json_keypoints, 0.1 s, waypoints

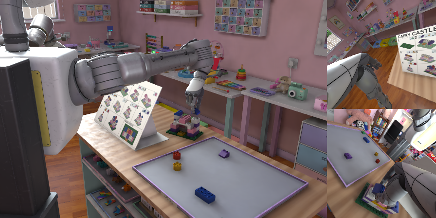R 592 -508 130, 0 0 -100, -89 46 0, 14, tips 15 29 134, 16 70 135, 7 48 68, -12 46 60. L 552 107 315, 0 0 -100, -100 0 0, 104, tips 9 10 133, 25 -112 135, 6 -113 135, -11 -113 131. Base. Camera -726 -490 634, 93 10 -36, 10 -99 0
{"right": {"points": [592.0, -508.1, 249.6, 607.1, -515.9, 129.7, 577.3, -500.4, 129.6], "thumb": [15.1, 29.4, 133.6], "index": [16.2, 70.0, 135.0], "middle": [7.2, 48.2, 67.9], "ring": [-11.6, 46.2, 60.0]}, "left": {"points": [552.4, 106.6, 435.1, 490.2, 106.8, 315.2, 613.9, 106.8, 314.9], "thumb": [8.8, 9.9, 133.1], "index": [24.9, -112.4, 134.9], "middle": [6.5, -112.6, 135.3], "ring": [-11.3, -113.2, 131.3]}, "base": [0.0, 0.0, 0.000]}

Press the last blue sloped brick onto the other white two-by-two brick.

{"right": {"points": [592.7, -508.8, 249.3, 602.0, -513.2, 129.3, 584.3, -503.9, 129.3], "thumb": [20.0, 70.4, 115.6], "index": [24.9, 28.6, 114.0], "middle": [7.2, 48.1, 67.6], "ring": [-11.6, 46.3, 59.9]}, "left": {"points": [552.7, 107.4, 434.8, 490.7, 107.4, 314.9, 614.4, 107.5, 314.7]}, "base": [0.1, -0.2, 0.001]}
